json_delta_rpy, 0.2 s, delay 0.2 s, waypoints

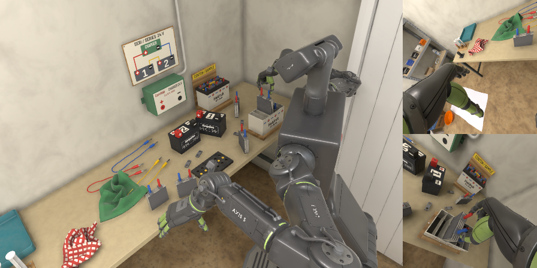R 290 -514 248, -1 1 -100, 91 -42 -1, 34, tips 16 13 125, 16 79 125, 6 45 63, -10 43 56, -22 42 51. L 297 398 305, -1 1 -100, -96 -29 1, 96, tips 15 12 123, 21 -106 124, 4 -106 125, -13 -107 122, -28 -104 102. Base. Camera -21 816 1040, 37 -70 -61, -91 -40 -10

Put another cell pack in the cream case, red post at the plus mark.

{"right": {"position": {"x": 0.0, "y": 0.0, "z": -20.0}, "rotation": {"roll": 0.0, "pitch": 0.0, "yaw": 0.5}, "grip": 0.21, "thumb": {"thumb_x": 1.4, "thumb_y": 25.9, "thumb_z": -5.1}, "index": {"index_x": 2.4, "index_y": -25.9, "index_z": -6.0}, "middle": {"middle_x": 0.0, "middle_y": -0.8, "middle_z": 0.7}, "ring": {"ring_x": -0.4, "ring_y": -0.4, "ring_z": -0.5}, "little": {"little_x": 0.6, "little_y": -0.3, "little_z": 0.3}}, "left": {"position": {"x": 0.3, "y": -0.4, "z": -0.1}, "rotation": {"roll": -0.2, "pitch": -0.1, "yaw": -0.7}}, "base": {"forward": 0.0, "left": 0.2, "turn_left": 0.0}}
